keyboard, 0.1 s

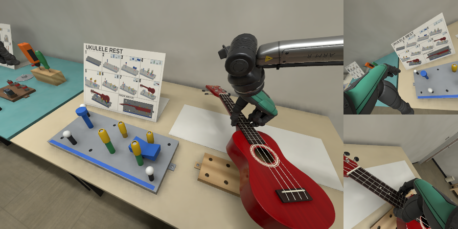R 213 305 287, -11 99 -4, 99 11 10, 34, tips 15 22 124, 23 71 125, 6 72 125, -10 42 56, -22 42 51. L -419 147 303, 1 100 0, 0 0 -100, 96, tips 15 12 123, 21 -106 124, 4 -106 125, -13 -107 122, -28 -104 102. Base. Head 0 36. Camera 472, 0 69 73, 100 0 0

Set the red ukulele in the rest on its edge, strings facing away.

R> a3 r2 s3 q3 j2 x15
